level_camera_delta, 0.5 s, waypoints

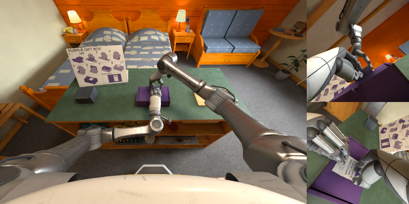R 32 540 542, 23 97 -1, -97 23 9, 20, tips 15 31 134, 24 66 134, 7 68 134, -11 71 131. L 21 527 467, -3 50 87, 1 87 -50, 3, tips 17 -41 135, 25 -61 135, 6 -60 135, -11 -58 131. Base. Head 0 52. Camera 632, 0 79 61, 100 0 0

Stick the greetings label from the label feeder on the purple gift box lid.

R503510500499500498514t500500500i503518504m500509504r500500500 L500500500500500500524t498514499i500492500m500492500r500489501 B500500500 E496498
